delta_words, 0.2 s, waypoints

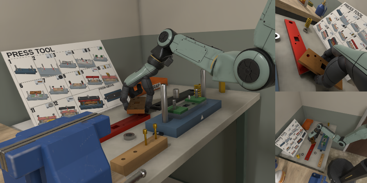R -21 283 887, -2 100 0, -100 -2 7, 35, tips 20 29 148, 31 87 150, 8 80 149, -13 52 67. Base. Camera 306, -2 24 97, 100 8 0

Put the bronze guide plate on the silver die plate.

R up 3 tipaway 0 close 15t501518496i499491498m500493498r500500500 B500500500
